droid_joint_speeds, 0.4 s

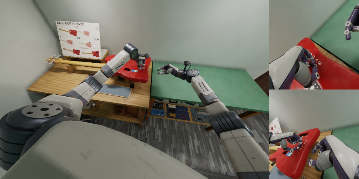R joints 59 8 -57 45 116 -45 -1, 680 93 969, -34 85 -41, 93 37 0, 10, tips 15 29 125, 16 65 125, 6 44 74, -10 40 66, -21 39 59. L joints 46 32 -32 82 40 -72 23, 684 242 948, -1 -12 -99, -100 5 0, 1, tips 18 -34 107, 19 -56 109, 6 -45 67, -10 -42 59, -22 -41 54. Torso joints 738. Base. Head 26 53. Camera 117 33 1441, 54 26 -80, 44 -90 0

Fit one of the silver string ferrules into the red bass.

[0.00, 0.00, 0.00, 0.00, 0.00, 0.00, 0.00, 0.89, 0.000, 0.000, 0.000, 0.000, 0.000, 0.000, 0.000, 0.000, 0.000, 0.000, 0.000, 0.000, 0.000, 0.000, 0.000, -0.01, 0.00, 0.00, 0.00, 0.00, 0.01, 0.00, 1.00, 0.000, 0.000, 0.000, 0.000, 0.000, 0.000, 0.000, 0.000, 0.000, 0.000, 0.000, 0.000, 0.000, 0.000, 0.000, 0.000, 0.000, 0.000, 0.000, 0.00, 0.00]
